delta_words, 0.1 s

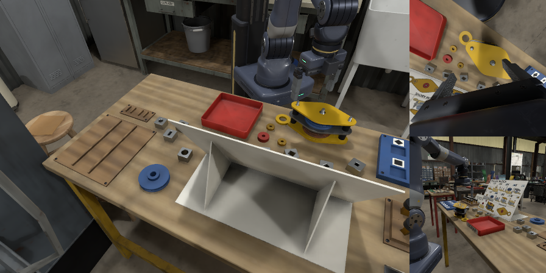R 288 447 618, -1 100 -1, 94 2 33, 110. Camera 607, -4 70 71, 100 6 0

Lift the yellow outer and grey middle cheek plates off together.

R right 31 up 2 near 5 ccw 25
